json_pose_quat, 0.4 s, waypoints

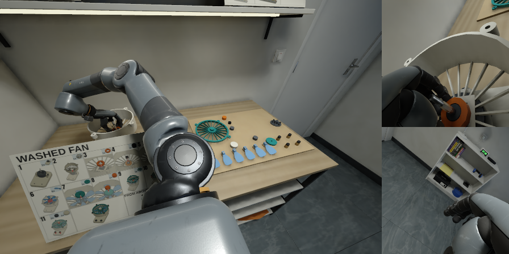R 435 -266 268, 0 0 -100, 100 1 0, 96, tips 17 -13 122, 29 106 123, 6 107 125, -18 107 121. L -203 696 108, 2 0 -100, -67 -75 -1, 33, tips 15 -21 123, 26 -75 125, 6 -66 124, -14 -43 56. Base. Head 76 40. Camera 70 85 552, 19 75 -64, 97 -24 0
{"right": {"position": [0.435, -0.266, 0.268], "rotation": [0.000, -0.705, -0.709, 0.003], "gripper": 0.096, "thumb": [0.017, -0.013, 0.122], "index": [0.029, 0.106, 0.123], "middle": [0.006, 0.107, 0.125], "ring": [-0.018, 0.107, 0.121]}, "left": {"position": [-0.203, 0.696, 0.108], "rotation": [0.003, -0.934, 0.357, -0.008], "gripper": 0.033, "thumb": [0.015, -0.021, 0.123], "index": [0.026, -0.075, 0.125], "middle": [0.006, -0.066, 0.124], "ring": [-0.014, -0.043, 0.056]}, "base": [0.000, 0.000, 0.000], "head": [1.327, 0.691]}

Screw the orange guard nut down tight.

{"right": {"position": [0.436, -0.267, 0.267], "rotation": [0.001, -0.705, -0.709, 0.002], "index": [0.029, 0.106, 0.124]}, "left": {"position": [-0.201, 0.691, 0.109], "rotation": [0.001, -0.864, 0.504, -0.009], "gripper": 0.019, "thumb": [0.018, -0.032, 0.121], "index": [0.025, -0.059, 0.122], "middle": [0.006, -0.064, 0.123], "ring": [-0.013, -0.043, 0.056]}, "base": [0.000, 0.000, -0.001]}
